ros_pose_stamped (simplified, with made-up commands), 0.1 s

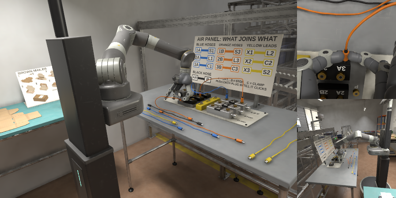R 580 90 53, -23 0 -97, 3 100 0, 5, tips 0 -17 158, 30 108 170, 0 12 161, -30 95 176. Base. Camera -375 -801 521, 58 75 -32, 77 -63 -8
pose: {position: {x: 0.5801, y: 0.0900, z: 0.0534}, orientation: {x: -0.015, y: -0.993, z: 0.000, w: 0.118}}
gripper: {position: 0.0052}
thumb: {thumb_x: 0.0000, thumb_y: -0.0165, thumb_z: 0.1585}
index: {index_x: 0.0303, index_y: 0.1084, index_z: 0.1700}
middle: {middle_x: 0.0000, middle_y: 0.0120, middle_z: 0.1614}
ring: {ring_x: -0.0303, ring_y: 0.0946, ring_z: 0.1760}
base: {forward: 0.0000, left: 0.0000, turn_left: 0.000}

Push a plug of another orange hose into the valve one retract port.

pose: {position: {x: 0.5935, y: 0.0901, z: 0.0641}, orientation: {x: -0.015, y: -0.998, z: 0.000, w: 0.069}}
gripper: {position: 0.0000}
thumb: {thumb_x: 0.0000, thumb_y: 0.0020, thumb_z: 0.1460}
index: {index_x: 0.0303, index_y: 0.1085, index_z: 0.1699}
middle: {middle_x: 0.0000, middle_y: -0.0180, middle_z: 0.1384}
ring: {ring_x: -0.0303, ring_y: 0.0945, ring_z: 0.1761}
base: {forward: 0.0002, left: 0.0000, turn_left: 0.000}
